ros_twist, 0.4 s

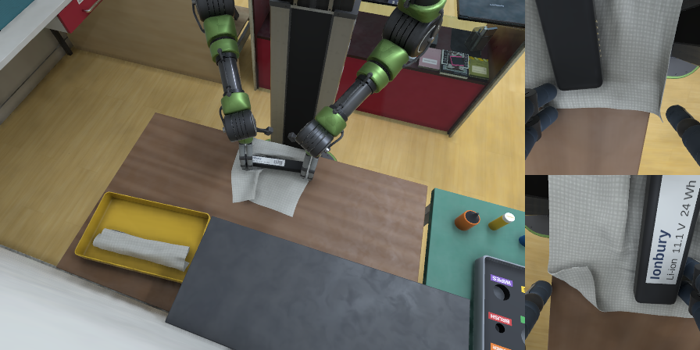R 223 -118 16, -1 0 -100, 96 26 -1, 114, tips 0 -65 146, 12 66 147, -12 65 147. L 211 100 16, 0 0 -100, -100 6 0, 99, tips 0 59 145, 12 -57 146, -12 -58 147. Base. Camera 763 120 902, -45 -16 -88, -29 96 -2

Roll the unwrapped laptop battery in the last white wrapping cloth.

right_twist: {linear: {x: -0.012, y: -0.004, z: -0.001}, angular: {x: 0.00, y: 0.00, z: 0.02}}
right_gripper: {position: 0.126}
right_thumb: {thumb_x: 0.000, thumb_y: -0.018, thumb_z: 0.000}
right_index: {index_x: 0.000, index_y: 0.016, index_z: -0.002}
right_middle: {middle_x: 0.000, middle_y: 0.017, middle_z: -0.001}
left_twist: {linear: {x: 0.000, y: 0.000, z: 0.000}, angular: {x: 0.00, y: 0.00, z: 0.00}}
left_gripper: {position: 0.099}
left_thumb: {thumb_x: 0.000, thumb_y: 0.000, thumb_z: 0.000}
left_index: {index_x: 0.000, index_y: 0.000, index_z: 0.000}
left_middle: {middle_x: 0.000, middle_y: 0.000, middle_z: 0.000}
cmd_vel: {linear: {x: 0.000, y: 0.000}, angular: {z: 0.000}}
